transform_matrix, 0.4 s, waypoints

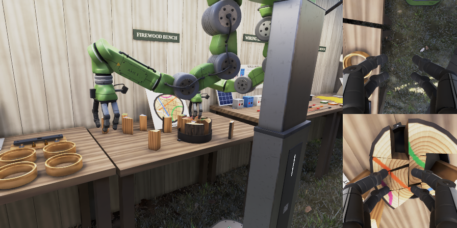R 471 -125 135, -1 0 -100, -88 47 0, 41, tips 18 -28 147, 18 28 147, -18 28 147, -18 -29 147. L 279 567 249, 0 0 -100, -100 3 0, 43, tips 18 29 147, 18 -30 147, -18 -29 146, -18 30 146. Base. Camera -432 888 484, 72 -65 -25, -66 -75 2
right matrix: -0.469 -0.883 -0.005 0.471 -0.883 0.469 0.000 -0.125 0.002 0.005 -1.000 0.135; gripper: 0.041; thumb: 0.018 -0.028 0.147; index: 0.018 0.028 0.147; middle: -0.018 0.028 0.147; ring: -0.018 -0.029 0.147
left matrix: -0.035 -0.999 -0.001 0.279 -0.999 0.035 -0.002 0.567 0.002 0.001 -1.000 0.249; gripper: 0.043; thumb: 0.018 0.029 0.147; index: 0.018 -0.030 0.147; middle: -0.018 -0.029 0.146; ring: -0.018 0.030 0.146
base: 0.000 0.000 0.000

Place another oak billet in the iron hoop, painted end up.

right matrix: -0.447 -0.894 -0.003 0.469 -0.894 0.447 0.000 -0.090 0.002 0.003 -1.000 0.165; gripper: 0.026; thumb: 0.018 -0.020 0.145; index: 0.018 0.016 0.144; middle: -0.018 0.017 0.144; ring: -0.018 -0.017 0.144
left index: 0.018 -0.030 0.146; middle: -0.018 -0.029 0.147; ring: -0.018 0.029 0.146
